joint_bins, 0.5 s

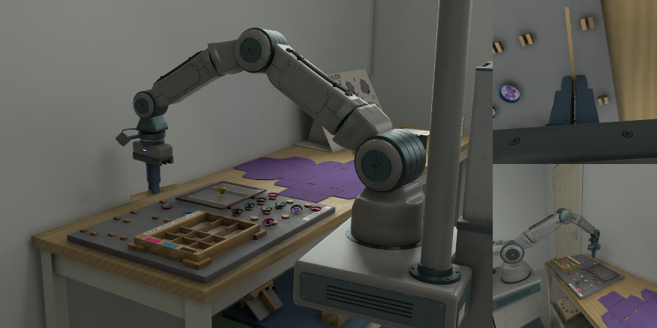R joints 11 53 10 68 -9 60 -75, 702 -65 879, 0 0 -100, 96 -27 0, 2. Torso joints 498. Base. Camera -314 1274 1374, 47 -85 -25, -87 -48 0

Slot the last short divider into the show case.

110 81 105 217 152 83 231 9 128 128 128 128
